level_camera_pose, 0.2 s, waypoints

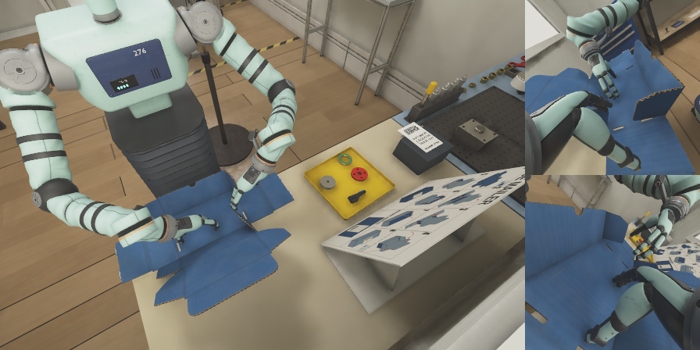R -207 671 284, 3 100 1, 89 -3 45, 81, tips 13 -9 102, 18 89 104, 4 90 105. L -72 621 381, -10 99 8, 65 0 76, 81, tips 13 11 103, 18 -89 104, 3 -91 105. Base. Camera 1463, -3 81 58, 100 4 0
R448668321503600501589497545081t500500500i500500500m500500500 L482655345490599508565500576081t500500500i500500500m500500500 B500500500

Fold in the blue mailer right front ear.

R448669321502600501590498544072t500503501m502492502 L482655347489599509565500576081
